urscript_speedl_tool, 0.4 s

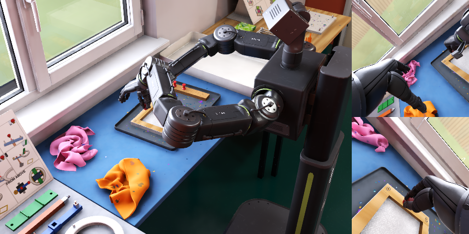R -148 1119 1543, -2 100 1, -87 -2 50, 4, tips 13 29 105, 17 44 106, 3 47 106, -11 39 102, -23 40 91. L -155 937 1318, 0 100 0, 86 0 -50, 81, tips 13 10 103, 18 -89 104, 3 -90 105, -11 -90 102, -24 -88 86. Base. Camera 1193, -1 61 79, 100 1 0

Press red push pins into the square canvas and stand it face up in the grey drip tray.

speedl(in_tool([0.094, 0.033, 0.030, 0.00, 0.00, 0.00]), a=5) # right
rq_move(255) # right
set_thumb([0.000, 0.000, 0.000]) # right
set_index([0.000, 0.000, 0.000]) # right
set_middle([0.000, 0.000, 0.000]) # right
set_ring([0.000, 0.000, 0.000]) # right
set_little([0.000, 0.000, 0.000]) # right
speedl(in_tool([0.000, 0.000, 0.000, 0.00, 0.00, 0.00]), a=5) # left
rq_move(0) # left
set_thumb([0.000, 0.000, 0.000]) # left
set_index([0.000, 0.000, 0.000]) # left
set_middle([0.000, 0.000, 0.000]) # left
set_ring([0.000, 0.000, 0.000]) # left
set_little([0.000, 0.000, 0.000]) # left
set_base([0.000, 0.000, 0.000])
